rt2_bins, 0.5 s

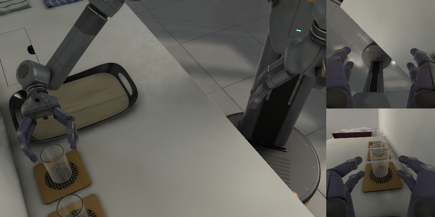R 586 -663 84, 74 62 -27, 64 -77 0, 94, tips 22 -57 175, 22 57 176, -22 56 176, -22 -56 176. L 448 -66 313, 0 0 -100, 0 -100 0, 151, tips 22 88 176, 22 -88 176, -22 -88 176, -22 88 176. Camera 993 -209 828, -64 -19 -74, -29 96 0

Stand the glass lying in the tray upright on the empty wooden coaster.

0 105 108 159 128 128 128 96 128 128 128 128 128 128 128 128 128 128 128 128 128 128 128 128 128 128 0 128 128 128 128 128 128 128 128 128 128 128 128
